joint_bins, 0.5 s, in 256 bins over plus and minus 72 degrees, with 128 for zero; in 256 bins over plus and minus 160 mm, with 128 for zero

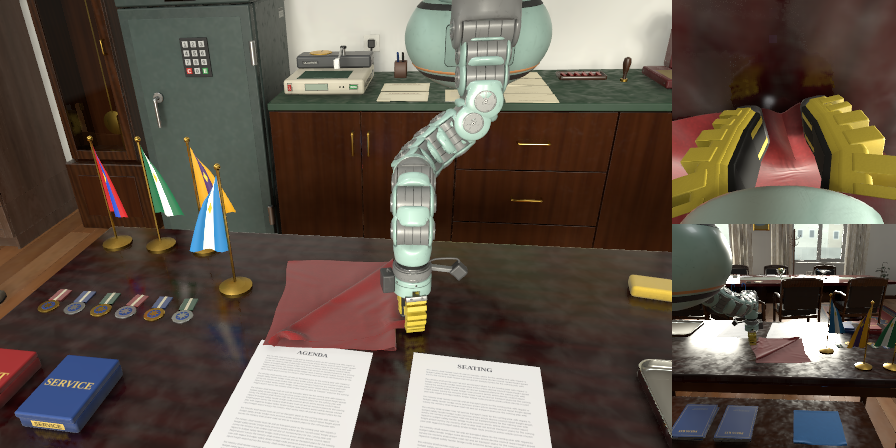R joints -7 4 28 21 55 -32 76, 554 -117 15, 0 0 -100, 96 28 0, 25. Torso joints 653. Camera 1371 -83 631, -87 -18 -45, -18 98 -5

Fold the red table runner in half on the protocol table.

127 128 128 127 127 129 127 69 128
